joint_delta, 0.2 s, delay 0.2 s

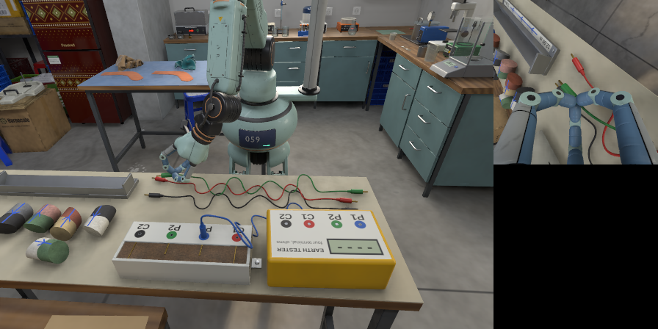R joints 10 31 118 -72 38 -40, 411 -230 49, 3 -62 -78, -6 78 -62, 3, tips 0 -8 131, 9 4 133, -9 4 133. Torso joints 281. Base. Camera 1052 30 516, -83 -6 -56, -6 100 -3

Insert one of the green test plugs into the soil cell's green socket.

R510480361855616273497t500500500i496499498m504499498 B500500500
